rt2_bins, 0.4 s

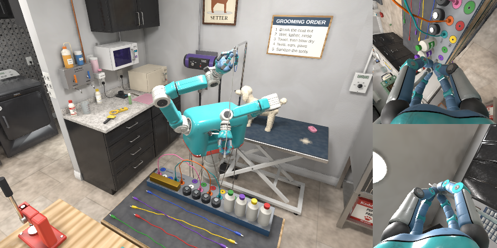R 375 -137 1726, 67 8 73, 44 75 -49, 3, tips 0 -2 122, 15 0 122, 0 14 123, -8 0 123. L 378 -132 1183, 53 -28 -80, -83 -35 -43, 5, tips 0 3 122, 13 0 121, 0 -15 122, -6 0 123. Base. Camera 1235 -686 1923, -82 31 -48, 36 93 -1

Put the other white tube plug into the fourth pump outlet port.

0 126 127 128 128 128 128 255 128 128 128 128 128 128 128 128 128 128 128 128 127 127 128 128 128 128 255 128 128 128 128 128 128 128 128 128 128 128 128 108 134 100
